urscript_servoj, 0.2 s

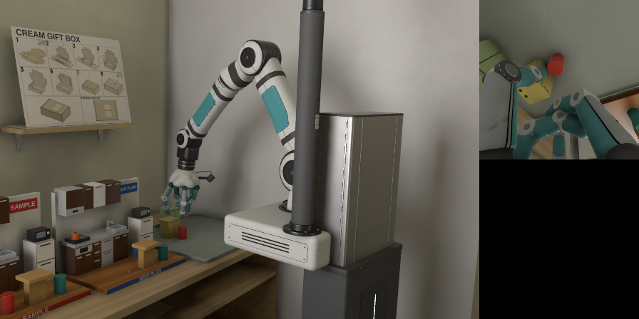R joints 3 25 110 4 39 -111, 584 -13 113, 10 4 -99, -26 97 1, 70, tips 0 -39 147, -13 4 121, 26 36 146, -27 37 147, 20 7 93. Torso joints 636. Base. Camera -687 1110 534, 66 -74 -14, -74 -67 3
servoj([0.0469, 0.4440, 1.9227, 0.0724, 0.6760, -1.9342])
rq_move(142)
set_thumb([0.000, -0.039, 0.147])
set_index([-0.013, 0.004, 0.121])
set_middle([0.026, 0.036, 0.146])
set_ring([-0.027, 0.037, 0.147])
set_little([0.020, 0.007, 0.093])
set_torso([0.636])
set_base([0.000, 0.000, 0.0000])

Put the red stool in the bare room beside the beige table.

servoj([0.0701, 0.4921, 1.9149, 0.0816, 0.6288, -2.0406])
set_thumb([0.000, -0.039, 0.146])
set_index([-0.015, 0.005, 0.119])
set_little([0.020, 0.007, 0.094])
set_base([0.000, 0.000, -0.0001])
